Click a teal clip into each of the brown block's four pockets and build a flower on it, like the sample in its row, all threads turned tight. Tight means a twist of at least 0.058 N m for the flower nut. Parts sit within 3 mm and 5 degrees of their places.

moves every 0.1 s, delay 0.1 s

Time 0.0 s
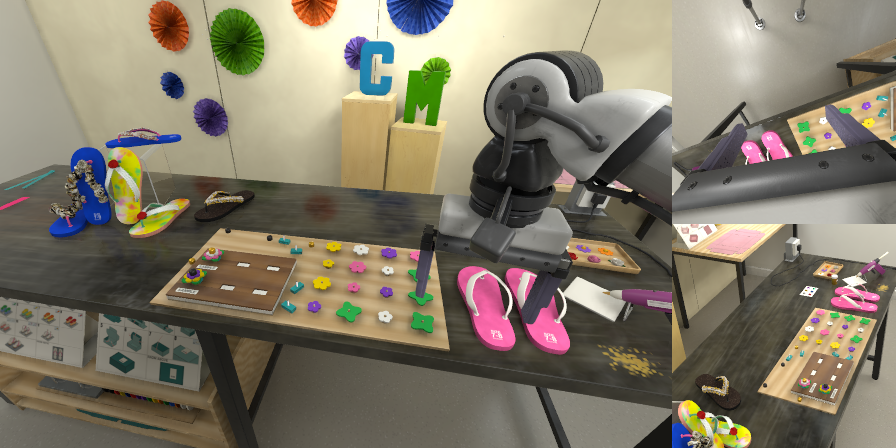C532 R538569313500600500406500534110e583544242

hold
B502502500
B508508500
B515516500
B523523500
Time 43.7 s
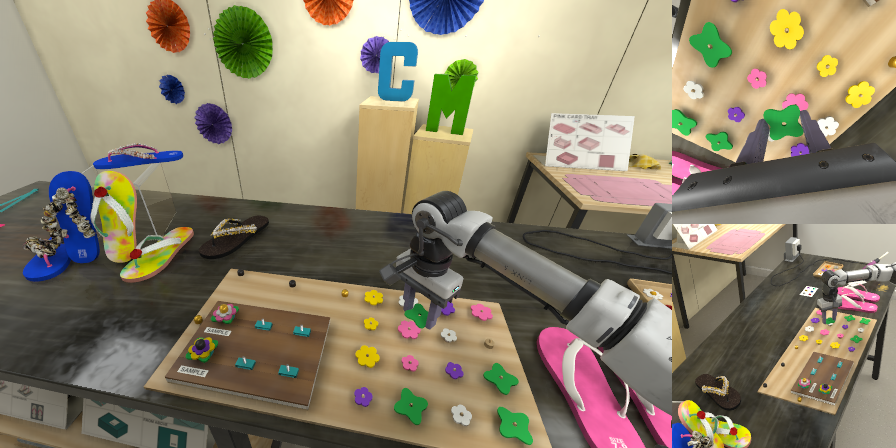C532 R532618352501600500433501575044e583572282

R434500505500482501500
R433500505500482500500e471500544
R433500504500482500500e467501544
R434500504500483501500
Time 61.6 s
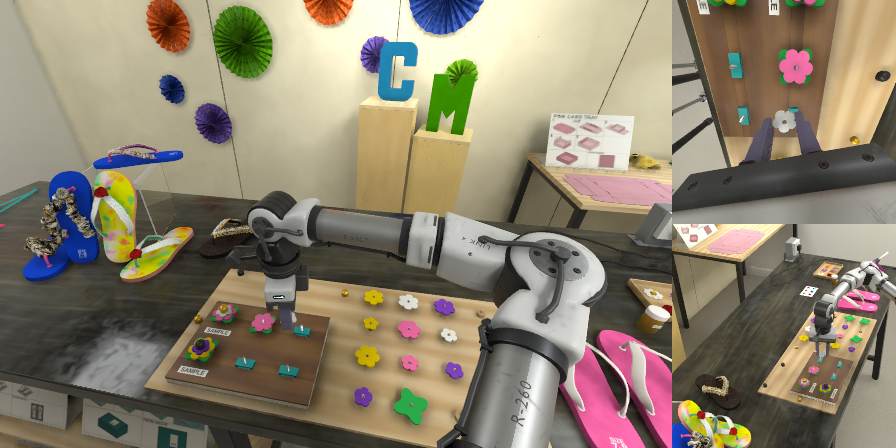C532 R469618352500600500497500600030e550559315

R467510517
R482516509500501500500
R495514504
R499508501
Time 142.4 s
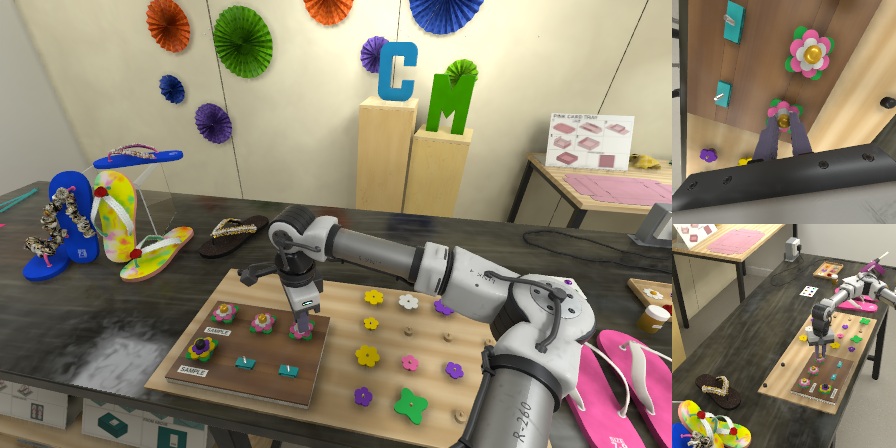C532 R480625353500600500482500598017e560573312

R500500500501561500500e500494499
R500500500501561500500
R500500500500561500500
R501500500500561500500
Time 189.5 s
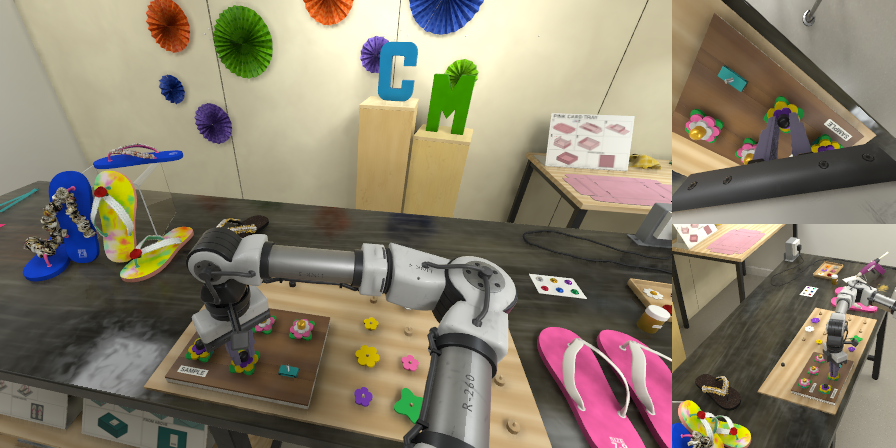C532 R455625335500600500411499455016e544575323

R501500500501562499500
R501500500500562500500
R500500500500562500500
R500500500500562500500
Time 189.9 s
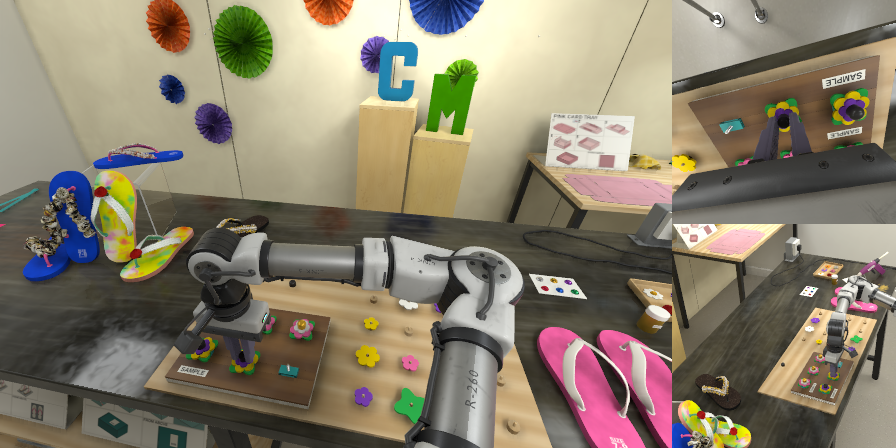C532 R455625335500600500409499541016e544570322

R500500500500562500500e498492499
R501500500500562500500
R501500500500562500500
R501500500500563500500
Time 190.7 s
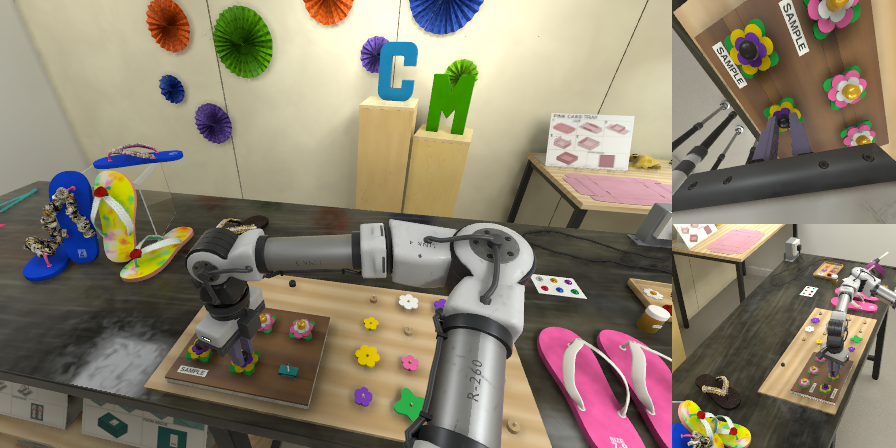C532 R455625335500600500560500580016e543559320

R501500500500562500500
R501500500500562499500e498491498
R501500500500562499500e500501501
R501500500500562499500
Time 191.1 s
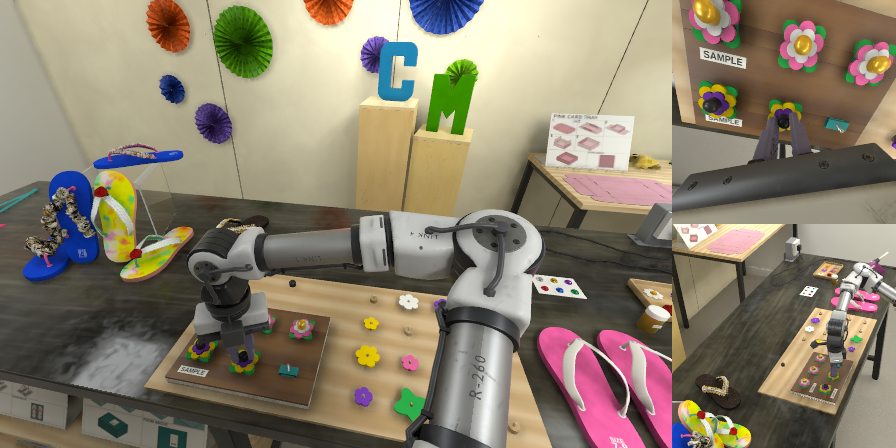C532 R455625335500600500600500503016e543556319

R501500500500562500500e501502500
R501500500500562499500e501501500
R501500500500562499500
R501500500500563499500e496485496
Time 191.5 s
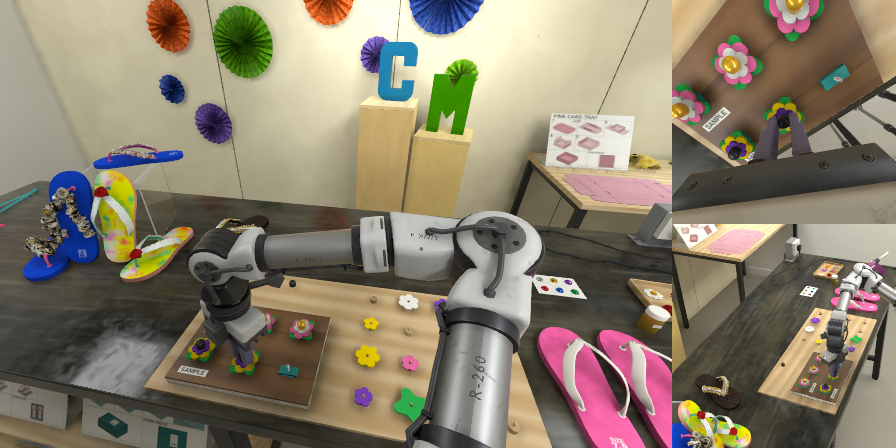C532 R454625335500600500565500424016e542554318

R501500500500559499510
R501500500500537500507
R501500500500514500500
hold
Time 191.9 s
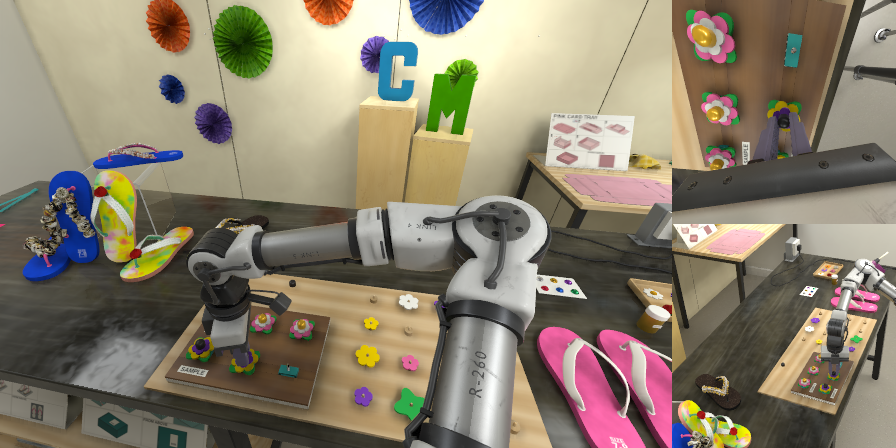C532 R454625335499600500514500401020e542550317

R501500500500500499500
hold
hold
hold
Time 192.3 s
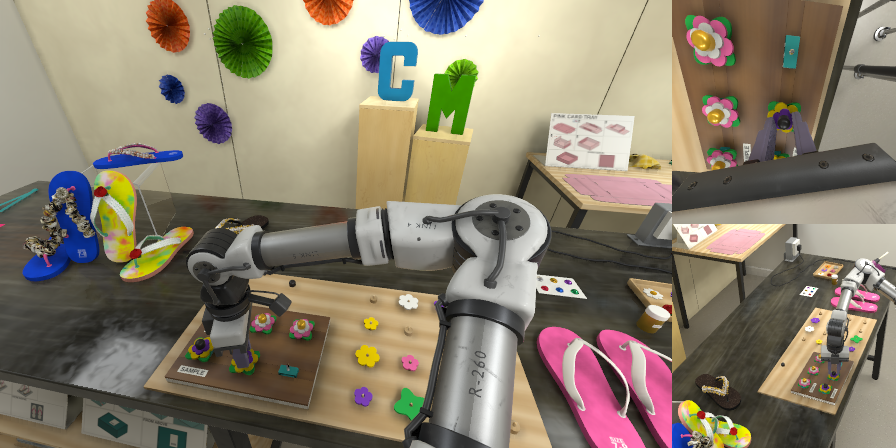C532 R455625335500600500514500401023e541550317

R500500501500475500500
R500500500500451500500
R499500500499440500500
R499500500500439500500
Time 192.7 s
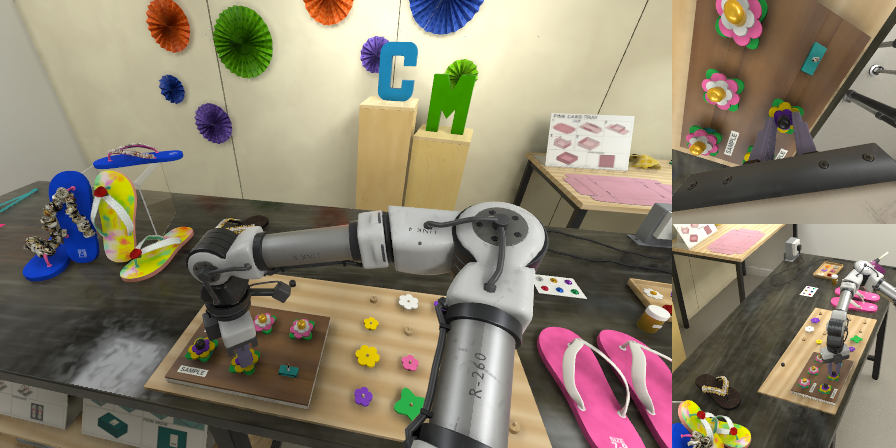C532 R455625335500600500564500423023e542554318

R499500500500439500500e504521506
R500500500500439500500
R500500500500439500500
R500500500500439500500
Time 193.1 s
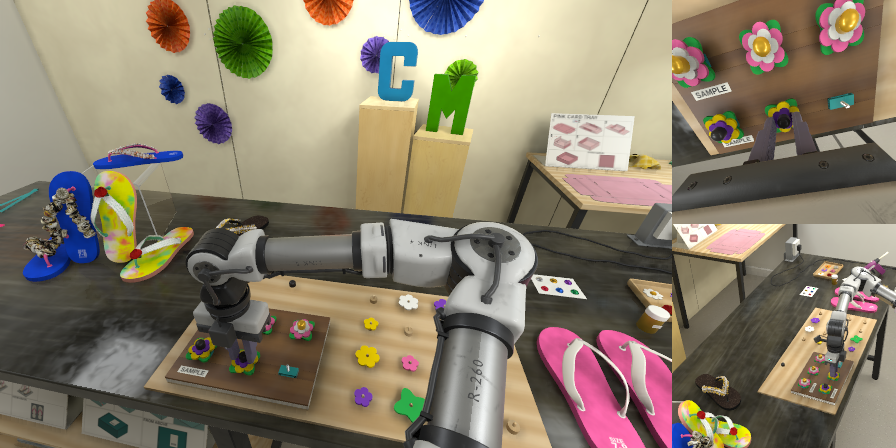C532 R455625335500600500600500501023e543562320

R500500500499439500500
R500500500499439500500
R500501500500439500500
R500500500500439500500
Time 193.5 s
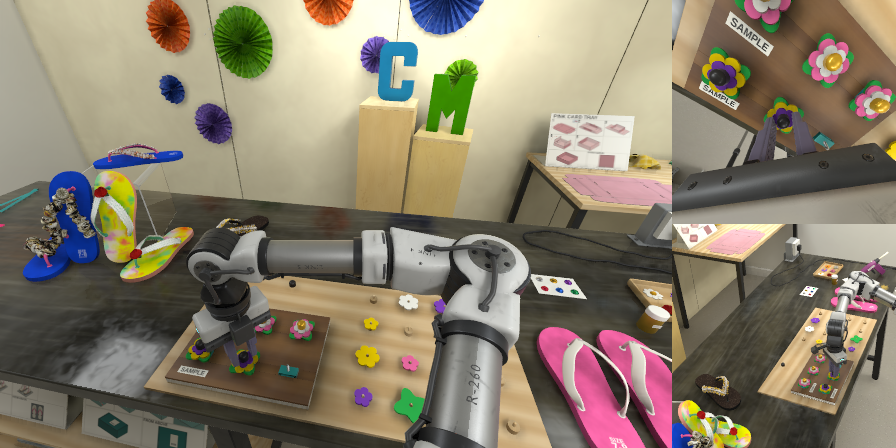C532 R455626335500600500563500578023e544567321

R500500499500439500500e499516503
R500500500500439500500
R499501500500439500500
R499500500499439500500
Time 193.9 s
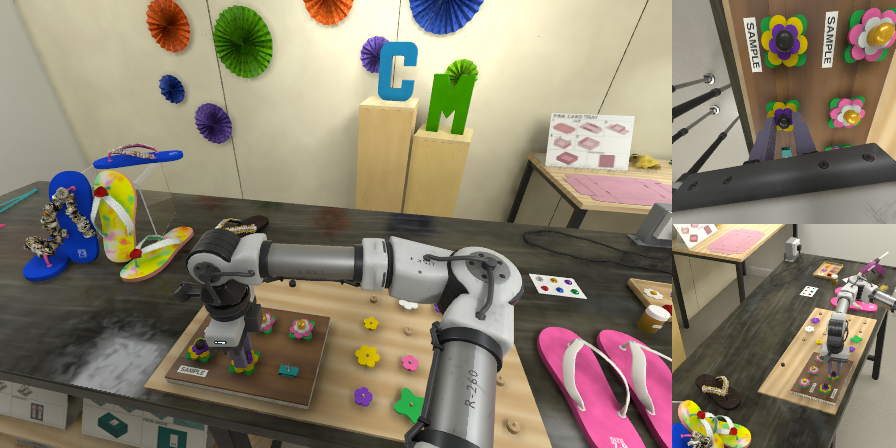C532 R455625335500600501480499598023e544572322

R500500499499439500500
R501500500500439500500
R500500500500439500500
R500500500500439500500
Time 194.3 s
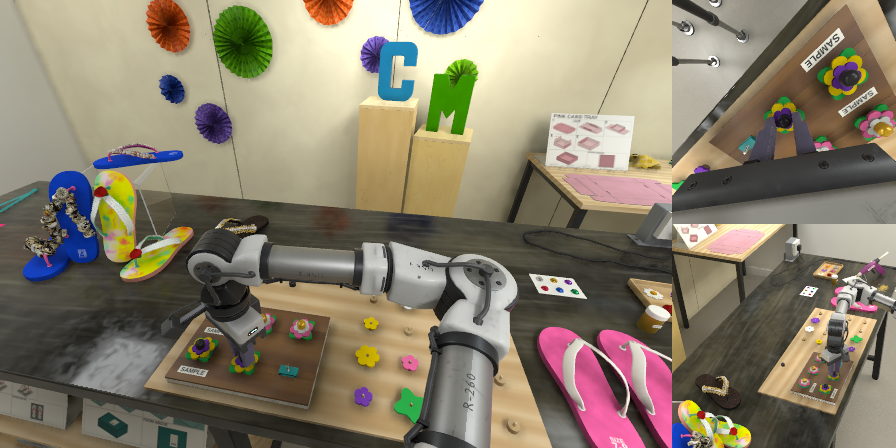C532 R455625335500600500412500547023e543576323

R500500500499439500500
R500500500499443500489e500510501
R499500500500463500500
R500500500500485500500
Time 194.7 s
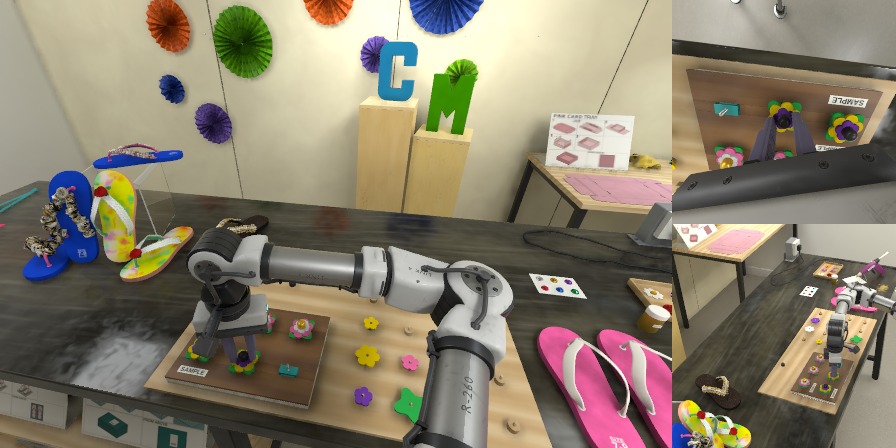C532 R455625335500600500403500475023e543579323

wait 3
R500500500500500500495
hold
hold
R500500500500525500500
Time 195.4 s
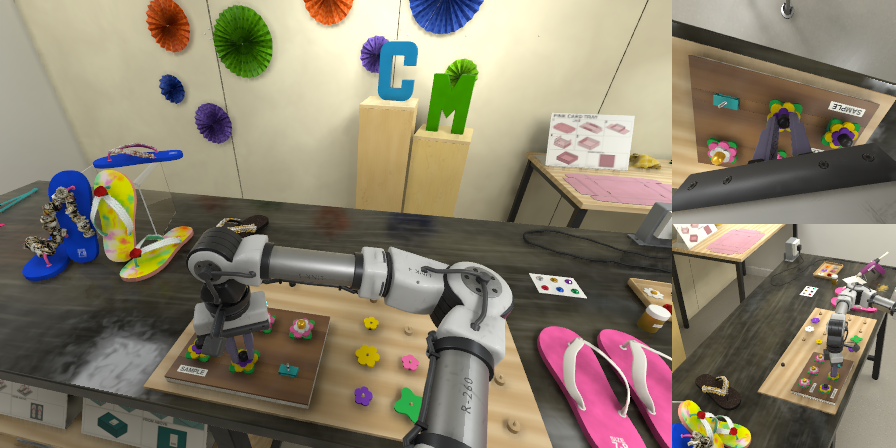C532 R455625335500600500404500472017e543579323

R500500500500550499500
R500500500500561499500e499493500
R500500500501561500500
R500500500501561500500
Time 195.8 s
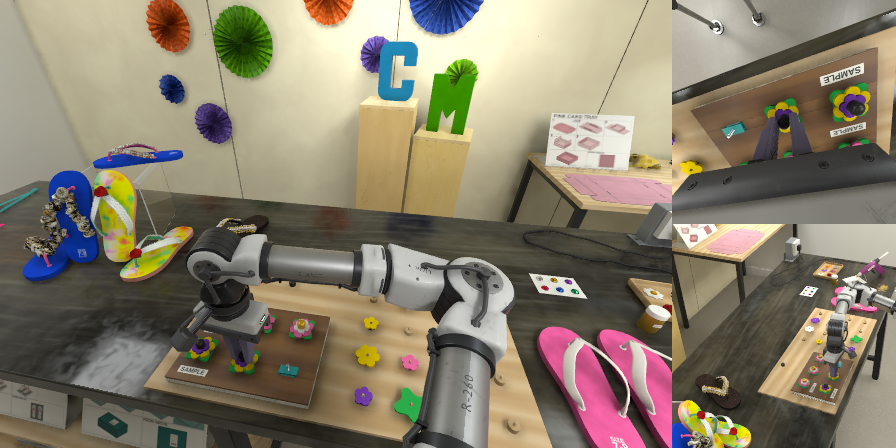C532 R455625335500600500412500548017e543577323

R501500500500561500500
R501500500500561500500
R501500500500561500500
R501500500500562499500
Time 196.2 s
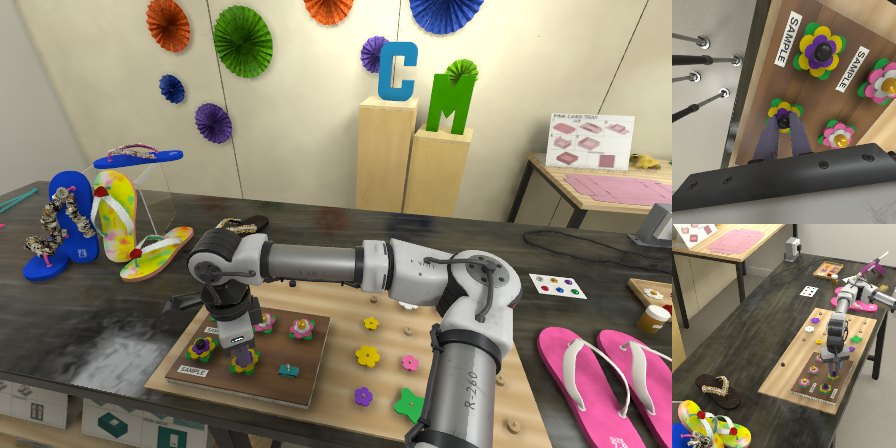C532 R455625335500600500481500598017e544572322

R500500500500562499500e500490499
R500500500500562500500
R500500500500562500500
R500500500500562500500
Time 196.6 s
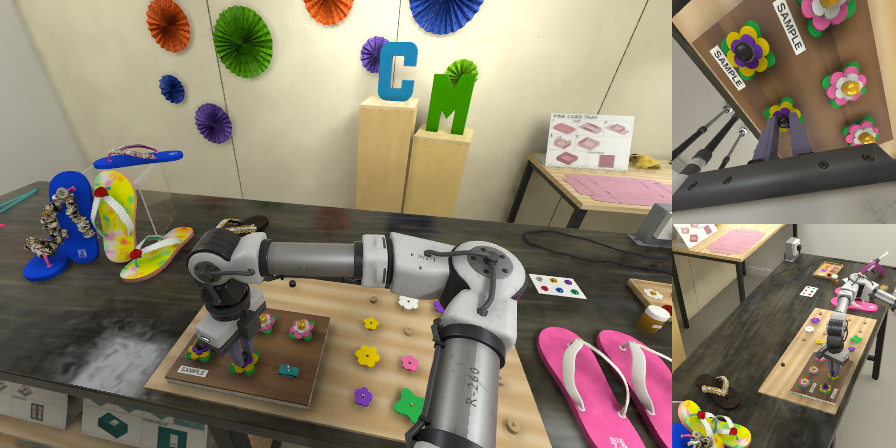C532 R455626335500600500564500577017e544568321

R500500500501562499500
R501500500501562499500e499489498
R501500501500562500500
R501500501500561500500
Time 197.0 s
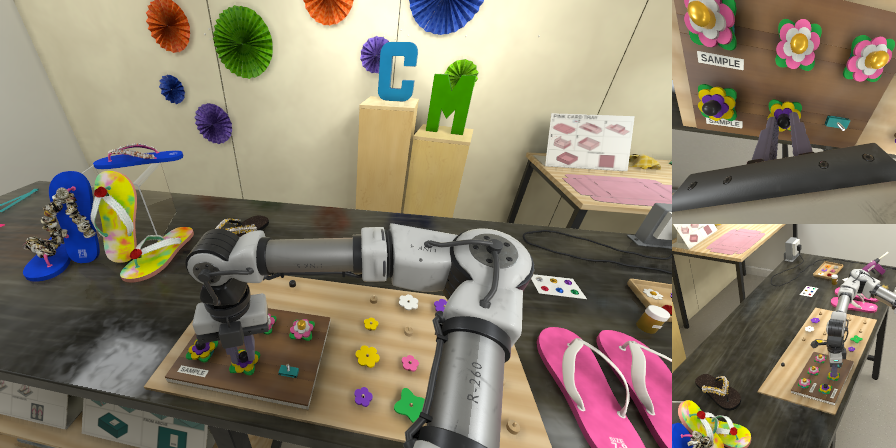C532 R455626335500600500600500499017e544563320

R501500501500557500500
R501500500501538499500
hold
hold
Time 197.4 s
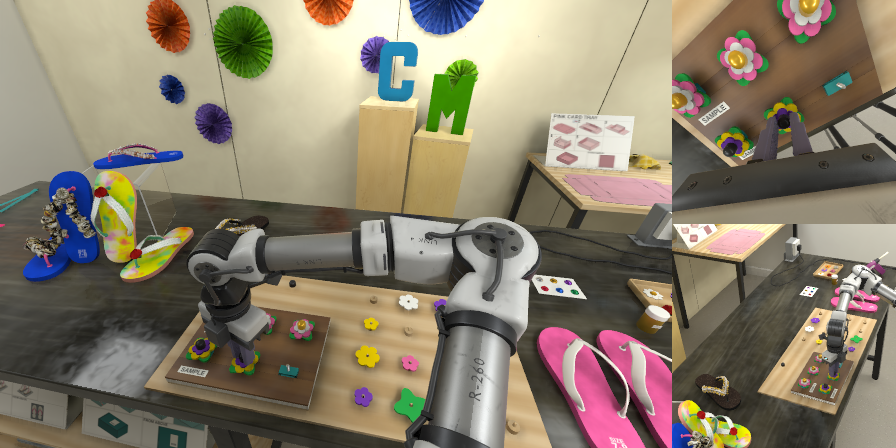C532 R455626335500600501585500447017e543558319

R501500500499500500500
hold
R501500500500500500511
hold
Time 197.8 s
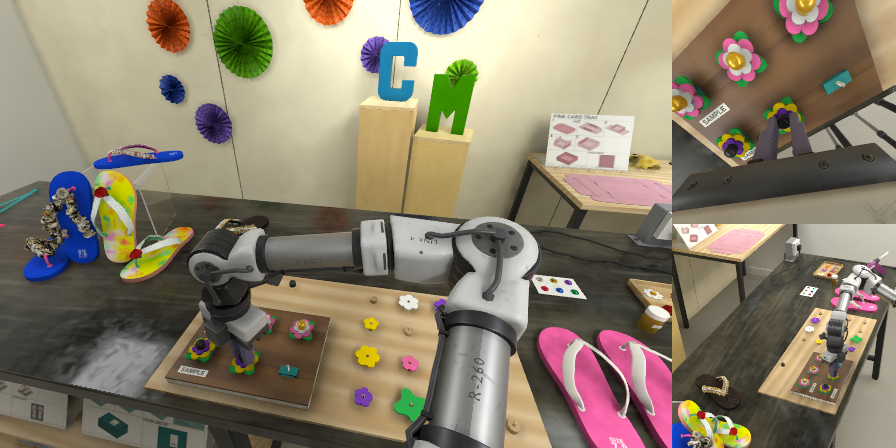C532 R455626335500600500584500446017e543558319

hold
hold
hold
hold
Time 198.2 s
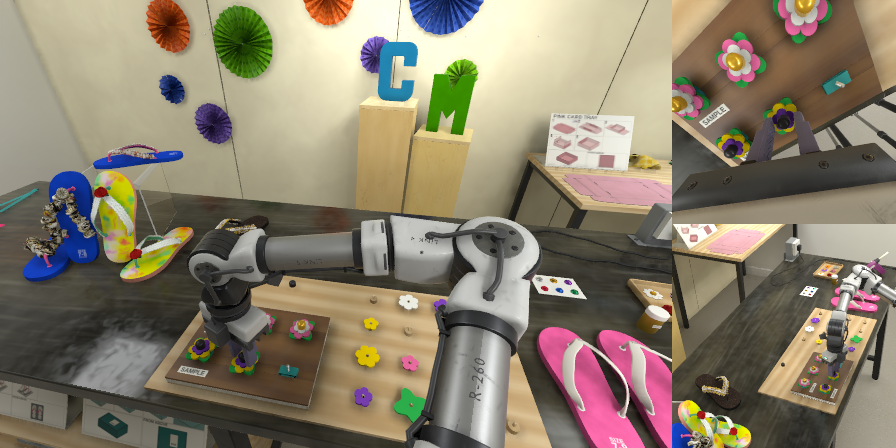C532 R455626335500600500584500446028e543558319

R500498500500500500529
R504488499
R513478497
R534483492
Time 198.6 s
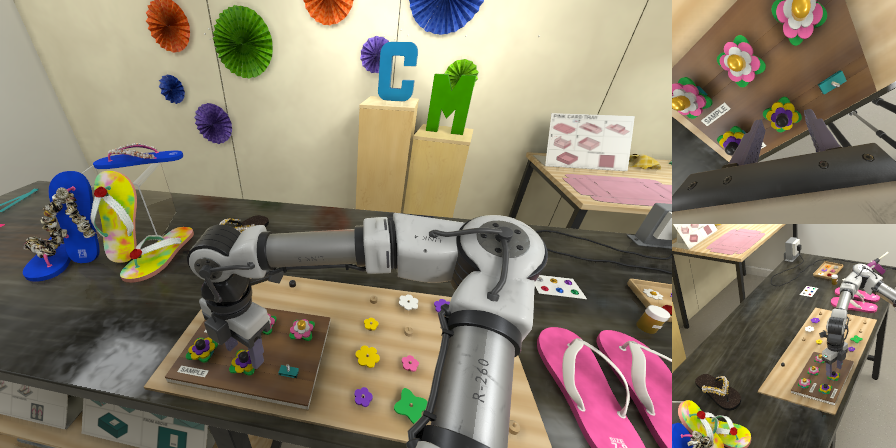C532 R457621334500600500584500446057e546556317

R554493486500501500500
R565499484499502500500e557505456
R566500483e556509450
R566501483499501500500e551510444
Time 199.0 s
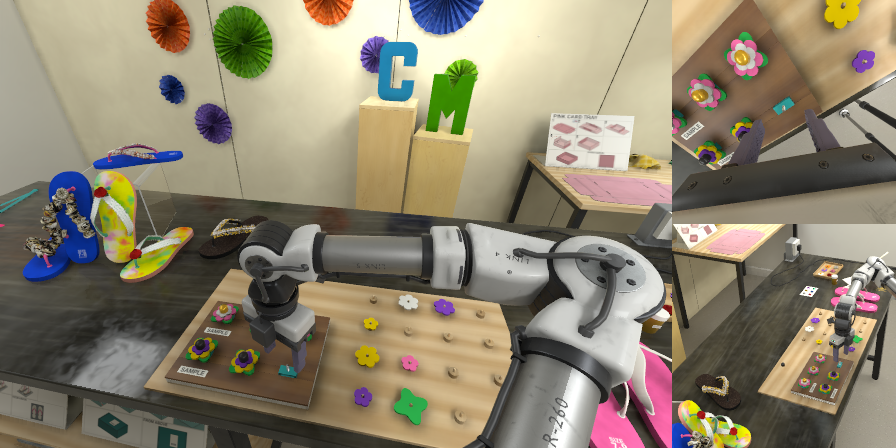C532 R481619328499600500583501445057e567557300

R566501484500502500500e547511438
R567500484e542513433
R567500484500501499500e535514431
R565502484499501499500
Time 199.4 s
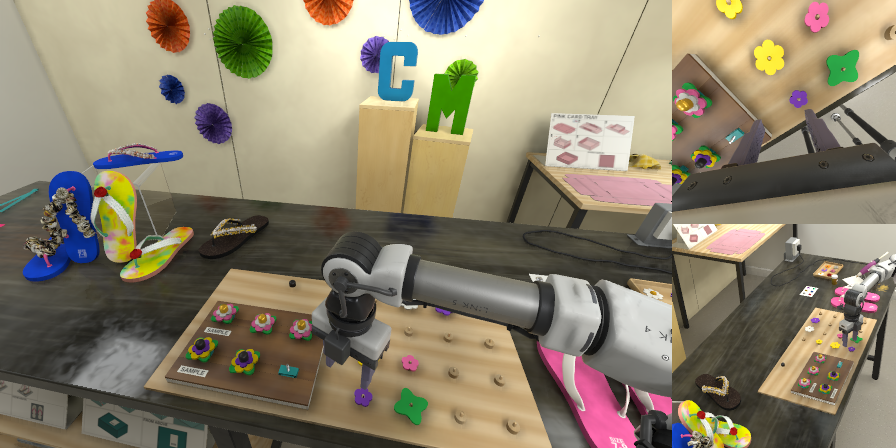C532 R509619321499600501582501443057e585562272

R562506485499501499500
R545515489500501500500
R526522493500501500500
R510519498
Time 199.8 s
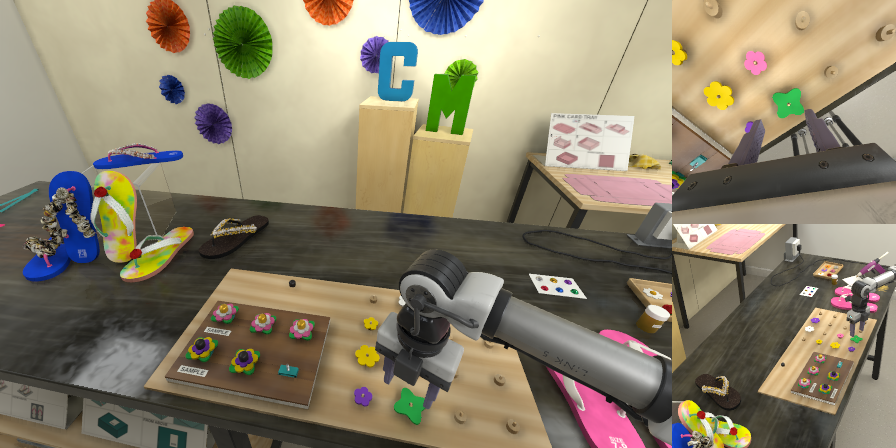C532 R528625316499600500581501442057e591569251

R503511500
R500504500
hold
hold
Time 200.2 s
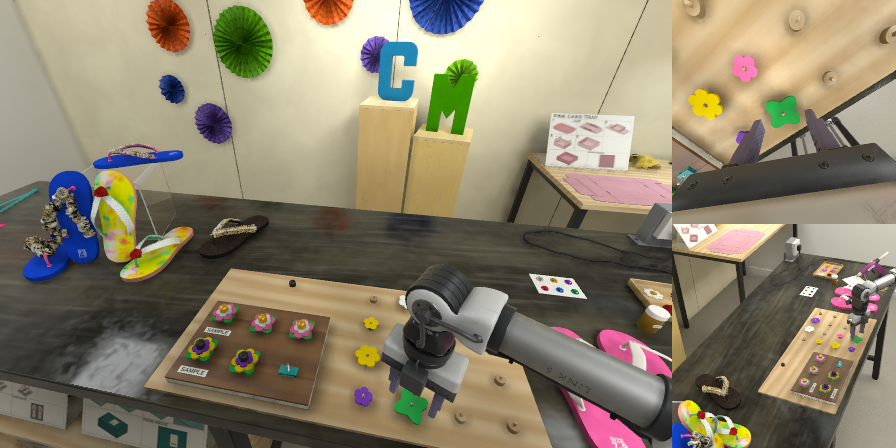C532 R529627316500600500581500442057e591570251

R500507501
R500513502
R500516502500499500500
R500514501
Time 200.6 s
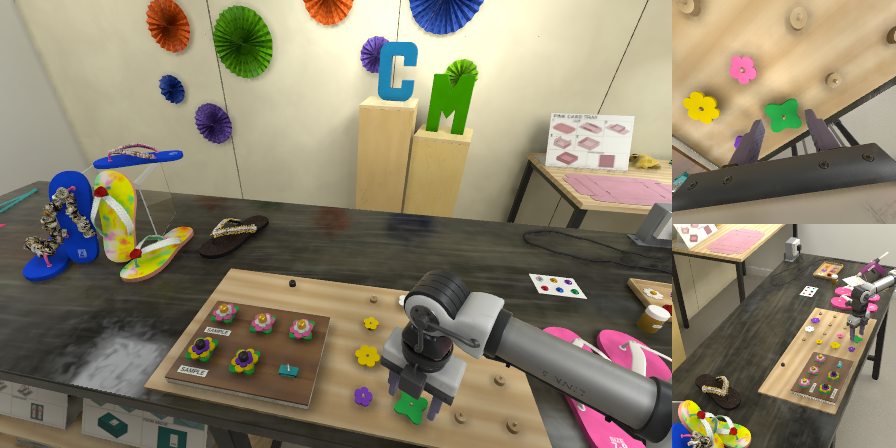C532 R529632317500600500582500442057e592572251

R500509499
hold
R500500500
R500500500500500500481
hold
R500500500
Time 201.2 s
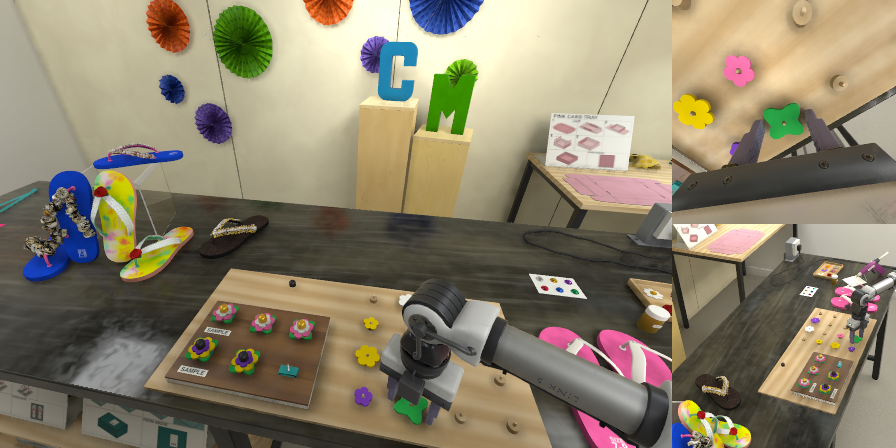C532 R529634316500600500582500442057e592573251

hold
hold
hold
hold
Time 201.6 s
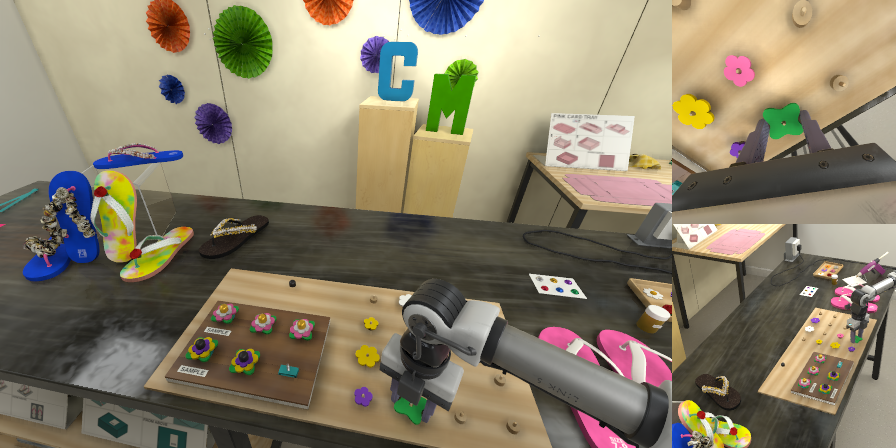C532 R529634316500600500582500442044e592573252

R500500500500500500492
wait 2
R500487500
R497474501e499489501
R485465505500496500500e495485517
R469466509500492500500e491481534
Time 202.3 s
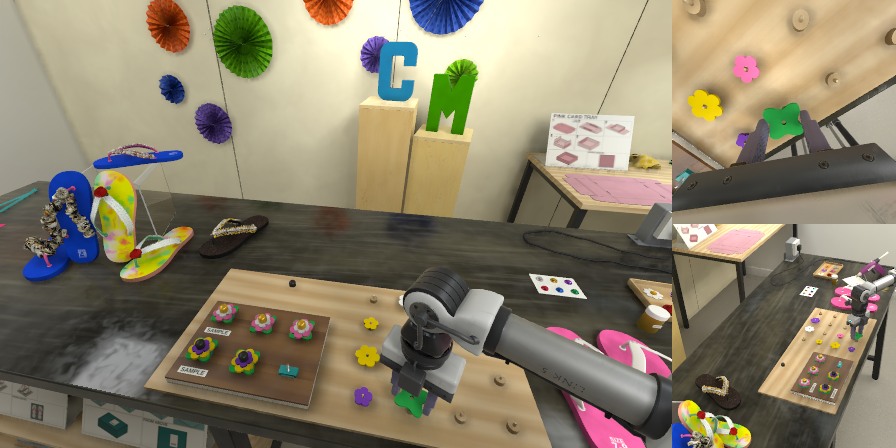C532 R527625317500600500583500444044e591569254

R454478512500489500500e485482551
R445491515500487500500e480488562
R441499516500485500500e474494567
R440501516500485500500e468493565
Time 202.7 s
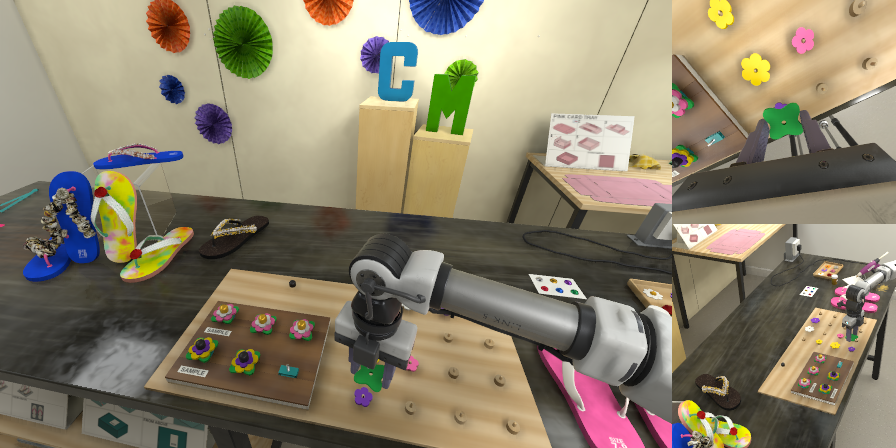C532 R505619323501600500592500460044e583563278

R440501515500485501500e462494561
R442500514500485501500e461496555
R451502512500488501500
R463504510501491500500
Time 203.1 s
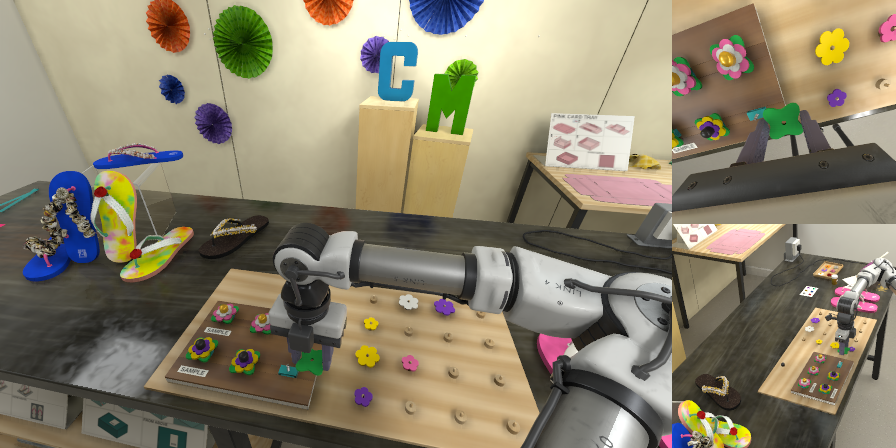C532 R482620329500600499598500480044e568561301

R478508506501494500500
R489512503
R496511501500499501500
R499507501
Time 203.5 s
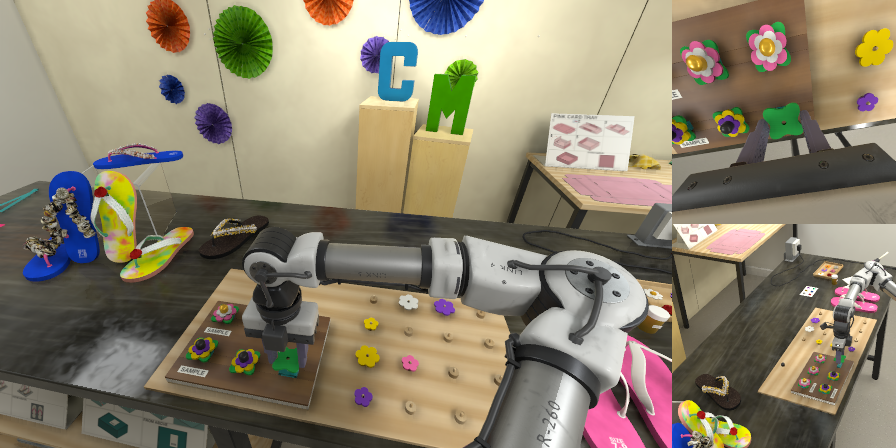C532 R475624331500600500599500485044e562562307

hold
hold
hold
R500502499
R499504498
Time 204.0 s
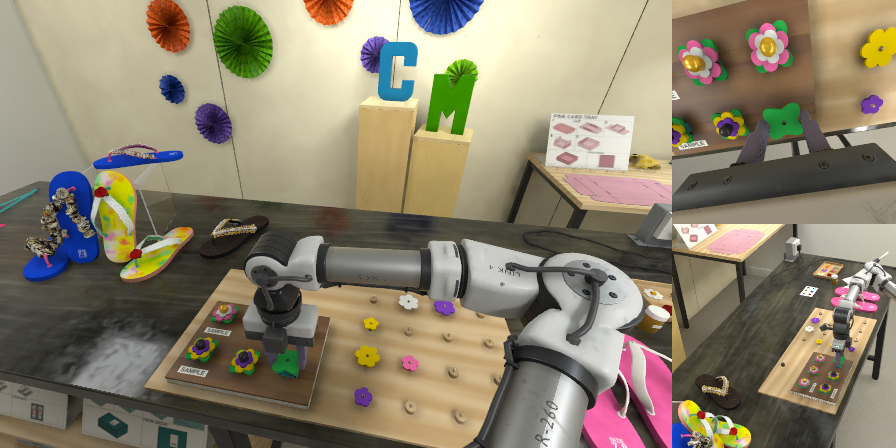C532 R475625331500600500599500485044e562563307

R499508498
R500511499
R501512500
R500510500
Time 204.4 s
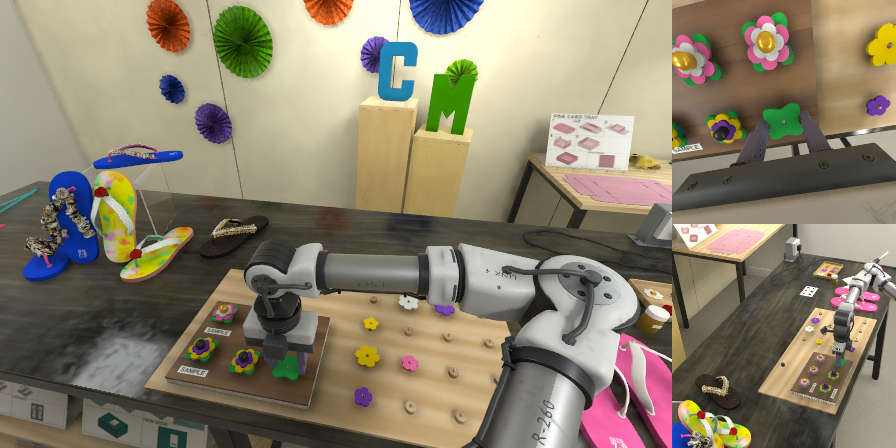C532 R475629331500600500599500485044e562565308

R500506500
hold
hold
R500500500500499500510
hold
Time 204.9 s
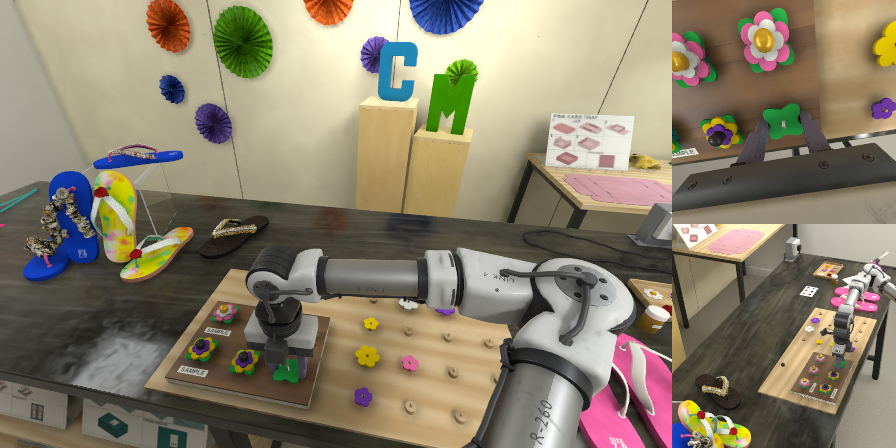C532 R475630331500600500599500486044e562565308

hold
hold
hold
hold
R501492500
